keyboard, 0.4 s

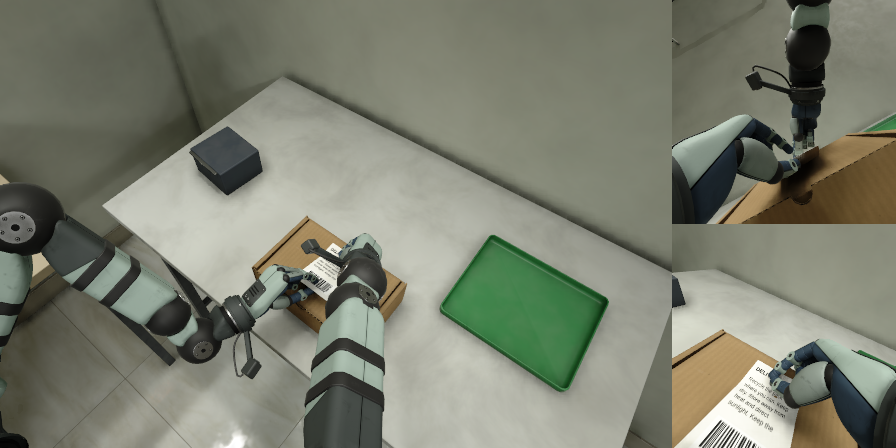R 11 684 412, -42 86 28, 62 5 78, 0, tips 15 35 100, 20 41 104, 5 38 53, -8 36 47. L -48 663 342, 78 52 34, -30 79 -53, 3, tips 11 -29 104, 14 -50 104, 6 -38 53, -8 -36 47. Base. Camera 769, -1 81 58, 100 1 0

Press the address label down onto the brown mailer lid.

R> thumb 0 2 0 index -1 -1 0 L> a8 s9 k1 j1 x3 thumb 1 -2 -1
